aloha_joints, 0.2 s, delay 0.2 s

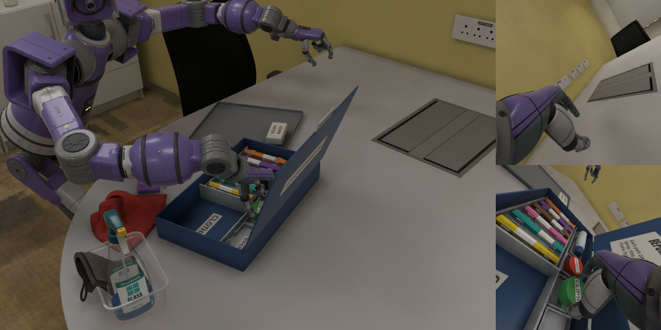R joints 105 46 -71 72 96 -56 -56, 659 -229 68, 24 -10 -97, 37 93 0, 31, tips 15 15 124, 15 77 125, 6 45 63, -10 43 55. L joints 103 72 -68 87 45 -41 46, 661 474 169, 39 11 -92, -89 -24 -40, 27, tips 15 -18 125, 15 -76 126, 6 -44 74, -10 -40 66. Torso joints 317. Base. Camera 966 -1146 847, -28 78 -56, 95 32 -4
[1.799, 1.256, -1.188, 1.511, 0.784, -0.723, 0.797, 0.29, 0.015, -0.018, 0.125, 0.015, -0.076, 0.126, 0.006, -0.044, 0.074, -0.010, -0.040, 0.066, 1.829, 0.808, -1.244, 1.248, 1.676, -0.969, -0.979, 0.32, 0.015, 0.015, 0.124, 0.015, 0.077, 0.125, 0.006, 0.045, 0.063, -0.010, 0.043, 0.055, 0.317, 0.000, 0.000, 0.000]

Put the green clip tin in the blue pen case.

[1.799, 1.256, -1.188, 1.511, 0.784, -0.724, 0.797, 0.29, 0.015, -0.018, 0.125, 0.015, -0.076, 0.126, 0.006, -0.044, 0.074, -0.010, -0.040, 0.066, 1.820, 0.801, -1.243, 1.235, 1.675, -0.962, -0.991, 0.17, 0.016, 0.028, 0.122, 0.017, 0.063, 0.123, 0.006, 0.045, 0.063, -0.010, 0.042, 0.056, 0.317, 0.000, 0.000, 0.000]
